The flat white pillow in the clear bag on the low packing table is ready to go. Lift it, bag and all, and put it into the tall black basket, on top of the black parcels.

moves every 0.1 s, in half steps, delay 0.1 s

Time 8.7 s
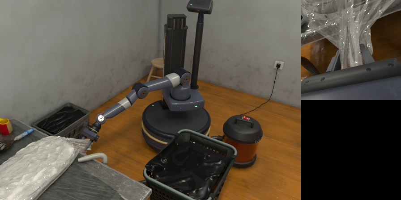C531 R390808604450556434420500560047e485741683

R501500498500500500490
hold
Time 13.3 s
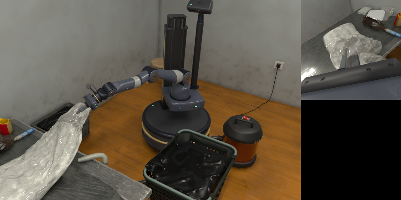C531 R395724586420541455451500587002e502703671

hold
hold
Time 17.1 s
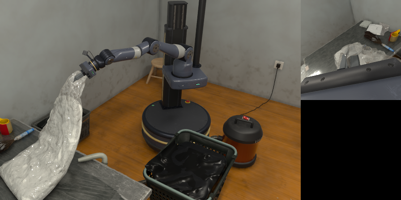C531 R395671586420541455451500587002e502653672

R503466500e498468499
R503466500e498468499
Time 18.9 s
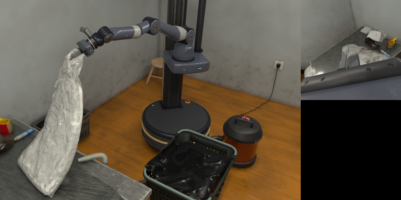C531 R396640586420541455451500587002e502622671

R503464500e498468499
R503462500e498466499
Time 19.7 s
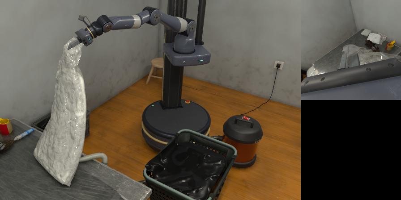C531 R395626586420541455451500587002e502607671

R503484500e497482497
R503492500
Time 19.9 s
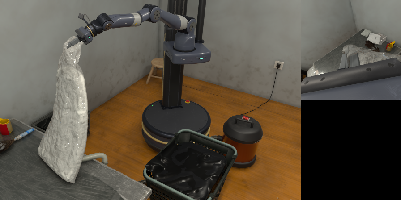C531 R395624586420541455451500587002e502604672

hold
hold
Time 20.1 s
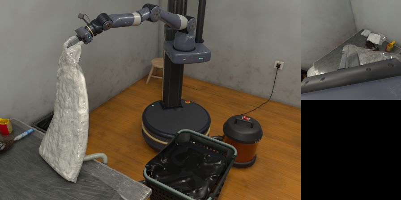C531 R395624586420541455451500587002e502603672

hold
hold
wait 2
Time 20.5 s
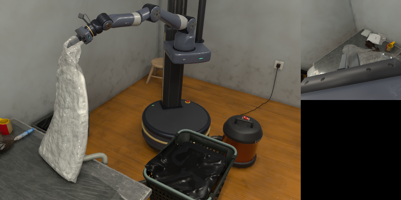C531 R395624586420541455451500587002e502603672

hold
hold
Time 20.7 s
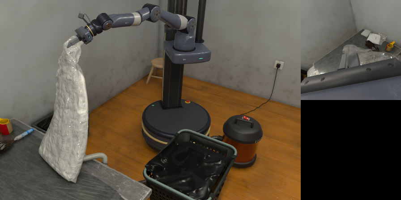C531 R395624586420541455451500587002e502603672

hold
hold
hold
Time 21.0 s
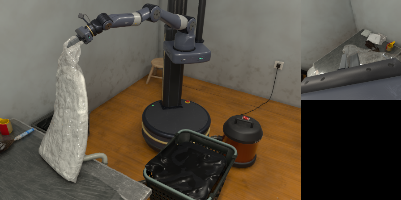C531 R395623586420541455451500587002e502603672

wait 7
R509450502496502507500
R517404501494504513500
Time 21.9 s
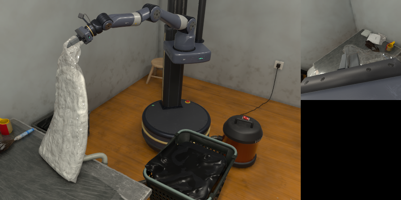C531 R395623586420541456451500587002e502603672

R528382501494504513500
R537394500496504507500
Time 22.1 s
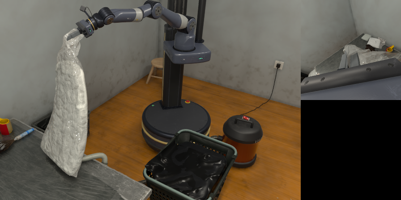C531 R399608586417535456453500588002e506596672

R552404497499502502500
R570414491501498498500
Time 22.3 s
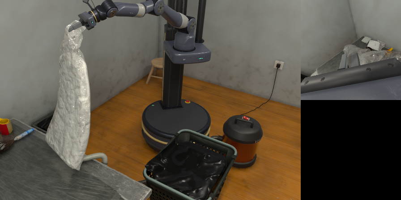C531 R404597586417534456454500589002e509591673

R585438486503498497500
R596460477501498496500
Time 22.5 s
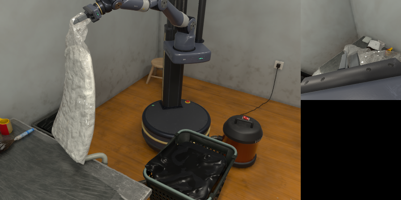C531 R410592585417535456453500588002e512587674

R604478470501498496500
R605490466501498498500
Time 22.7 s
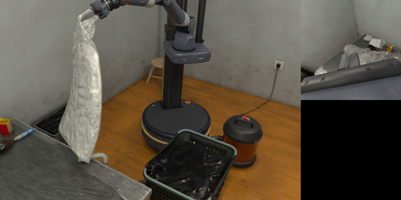C531 R424588581419538455452500588002e521578675

R602496466
R605496466500498500500
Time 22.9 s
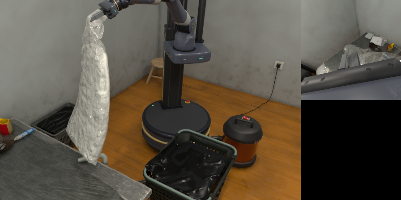C531 R435588578419538455452500588002e527574675

R605496466500496500500
R605498466
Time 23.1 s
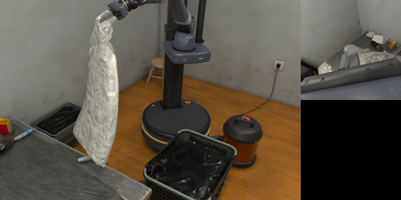C531 R443588575420538455451500587002e530572675

R604500467501498498500
R602500469
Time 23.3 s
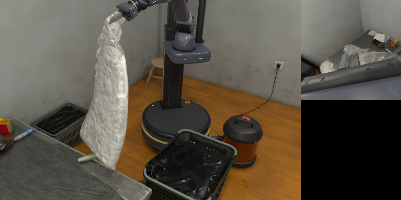C531 R455589571420539454450500587002e536570675

R604502470500498500500
R604504470500498500500
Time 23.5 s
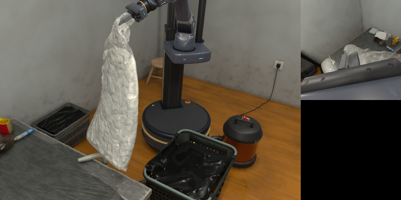C531 R466589568421540454450500586002e540569674

R604502470500498500500
R603504472
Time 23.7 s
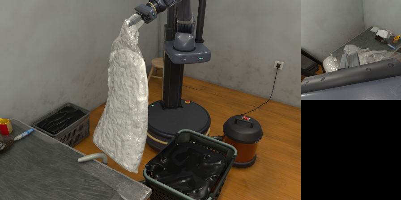C531 R477590565421540453449500586002e545568674

R600504472500498500500
R601506473
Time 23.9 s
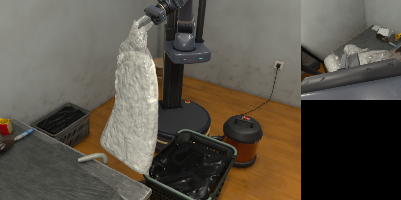C531 R488591562422541453448500586002e550568672

R600506475500498500500
R599508474
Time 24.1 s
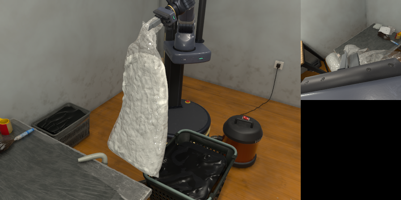C531 R499592559422541452448500585002e554569671

R596508477500498500500
R599510476
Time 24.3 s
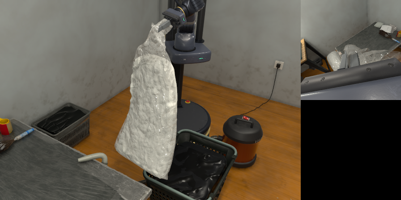C531 R510593556423541452447500585002e558570669

R596508477500498500500
R596510477
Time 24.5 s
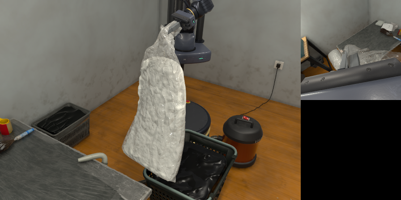C531 R523595553424542451446500584002e565573665

R595510478500498500500
R591510480
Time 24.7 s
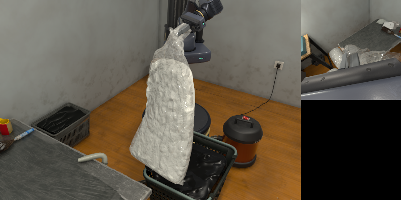C531 R531596551424543451446500584002e567575664

R586510482500498500500
R577508484
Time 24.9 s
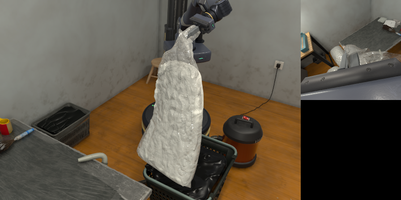C531 R541597549424543451446500584002e572579661

R564506486
R553506487
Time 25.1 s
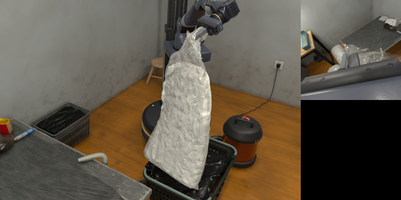C531 R550599547425543451445500584002e578585657

R539504491499498502500
R528502495
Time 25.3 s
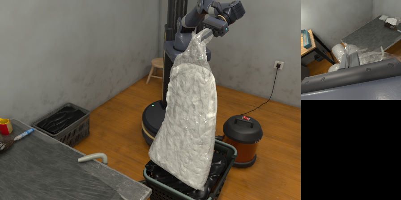C531 R554599546425544450445500584002e579587656

R514496499
hold
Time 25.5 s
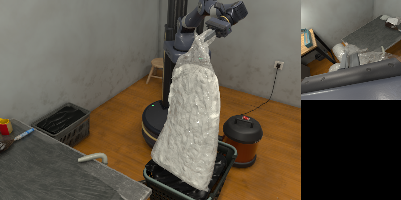C531 R556600545425543450444500583002e581589656

hold
R500498500
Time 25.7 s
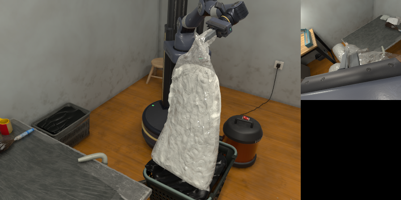C531 R557600545425543450444500583002e581590655

hold
hold
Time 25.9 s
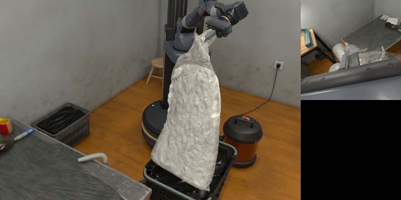C531 R556600545425543450444500583002e581590655

hold
hold
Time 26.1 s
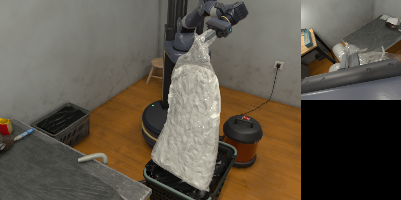C531 R556600545425543450444500583002e581590655

hold
hold
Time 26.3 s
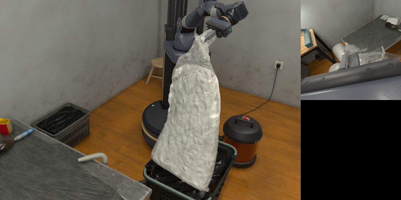C531 R556600545425543450444500583002e581590655

hold
hold
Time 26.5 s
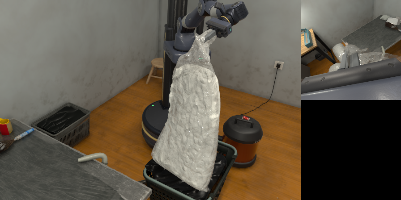C531 R556600545425543450444500583002e581590655

hold
hold
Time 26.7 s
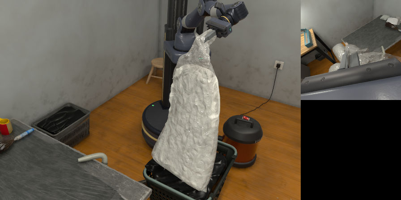C531 R556600545425543450444500583002e581590655

hold
hold
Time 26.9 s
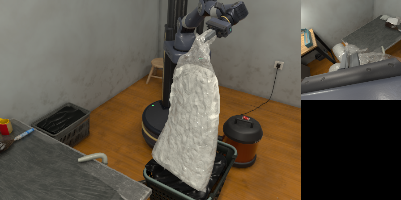C531 R556600545425543450444500583002e581590655

hold
R501504498500496500500
R500514497501490498500
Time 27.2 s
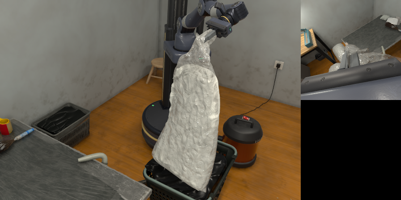C531 R557600545425543450444500583002e581590655

R498518496501488498500
R497518497501486498500
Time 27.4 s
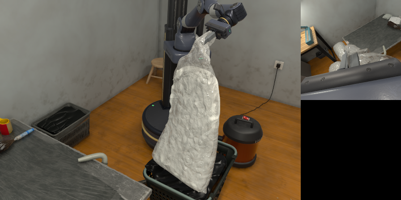C531 R556602544428545447441500580002e580587657

R500526497501486498500
R501530498503486497500
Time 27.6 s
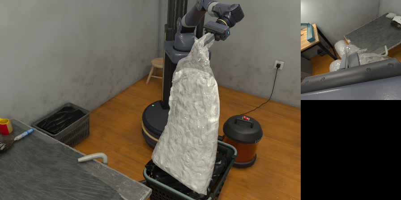C531 R556606544432546443436500576002e578582660

R500540497503488497500
R497548497503492497500
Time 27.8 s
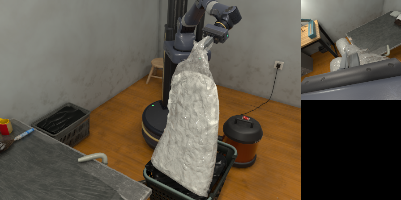C531 R556610543435547440432500573002e577580661

R498556499503496497500
R500560497
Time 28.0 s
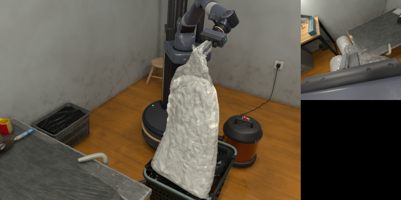C531 R556615543437549440431500572002e577580661

R500564497503498497500
R500566500504500495500
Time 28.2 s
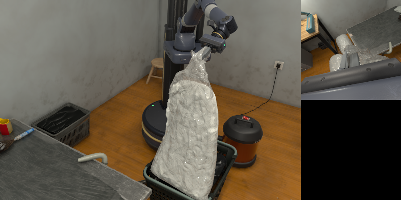C531 R556622543437550440431500572002e577581660

R500574500504500495500
R500586500505500494500
